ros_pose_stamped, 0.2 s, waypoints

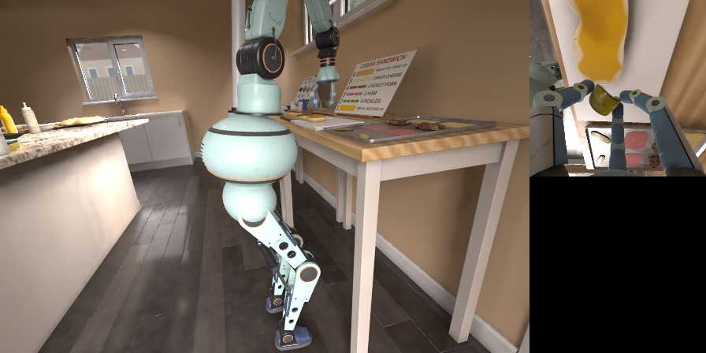R 292 171 968, 0 -1 -100, 88 -47 0, 31, tips 0 -46 147, 10 6 146, -11 6 147. Base. Camera -184 -825 1028, 16 93 -32, 98 -20 -9
pose: {position: {x: 0.2918, y: 0.1711, z: 0.9676}, orientation: {x: 0.857, y: 0.515, z: -0.002, w: 0.003}}
gripper: {position: 0.0310}
thumb: {thumb_x: 0.0000, thumb_y: -0.0459, thumb_z: 0.1467}
index: {index_x: 0.0103, index_y: 0.0061, index_z: 0.1464}
middle: {middle_x: -0.0108, middle_y: 0.0063, middle_z: 0.1469}
base: {forward: 0.0000, left: 0.0000, turn_left: 0.000}

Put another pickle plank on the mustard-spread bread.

pose: {position: {x: 0.2893, y: 0.2343, z: 0.9666}, orientation: {x: 0.885, y: 0.466, z: 0.000, w: -0.001}}
gripper: {position: 0.0299}
thumb: {thumb_x: 0.0000, thumb_y: -0.0454, thumb_z: 0.1468}
index: {index_x: 0.0103, index_y: 0.0056, index_z: 0.1469}
middle: {middle_x: -0.0109, middle_y: 0.0049, middle_z: 0.1467}
base: {forward: 0.0002, left: 0.0000, turn_left: 0.000}
